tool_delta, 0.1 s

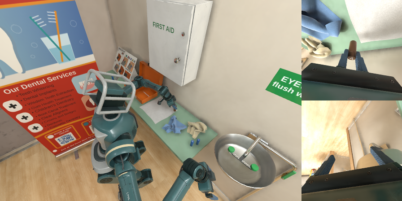R 264 754 208, 57 82 -3, 7 0 100, 110. L 174 844 805, 50 87 2, -5 1 100, 23. Base. Camera 935, -3 69 73, 100 4 0

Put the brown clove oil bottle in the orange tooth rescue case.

R500500500 L520527476495500493495 B500500500
